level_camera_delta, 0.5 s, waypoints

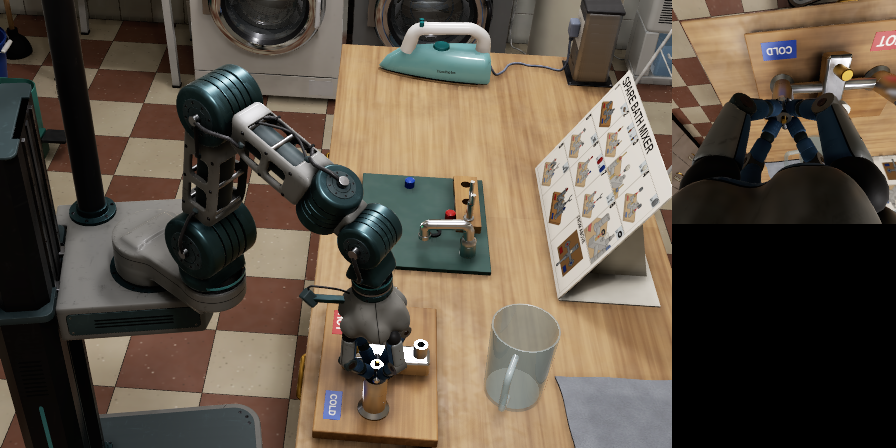R 98 1092 998, 9 100 1, 80 -8 59, 16, tips 0 -17 157, 17 0 157, 0 18 158, -18 0 157. Base. Camera 1221, 2 63 77, 100 -3 0

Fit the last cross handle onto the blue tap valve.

R500508500500500500485t500503498i494501497m500493497r506501497 B500500500
